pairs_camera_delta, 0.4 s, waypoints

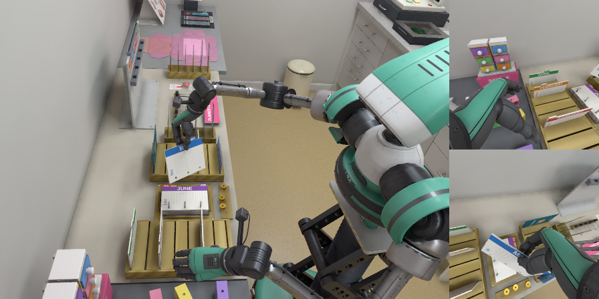R -136 -11 1206, 7 95 29, -76 -13 64, 0, tips 15 39 124, 23 53 125, 6 52 125, -10 42 56, -22 42 51. L -65 279 940, -17 26 95, 98 -4 18, 96, tips 15 12 123, 21 -106 124, 4 -106 125, -13 -107 122, -28 -104 102. Base. Camera 1001, 9 -75 -65

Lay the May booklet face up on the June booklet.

R: position x=+5 y=+20 z=-22 rotation rx=-8.6 ry=+15.9 rz=+2.2 thumb thumb_x=+1 thumb_y=+14 thumb_z=-5 index index_x=-2 index_y=-8 index_z=-3 middle middle_x=-1 middle_y=-7 middle_z=-3 ring ring_x=+0 ring_y=+0 ring_z=+1 little little_x=+0 little_y=+0 little_z=+0 | L: position x=+1 y=-1 z=+0 | base forward=+0 left=+0 turn_left=+0.0
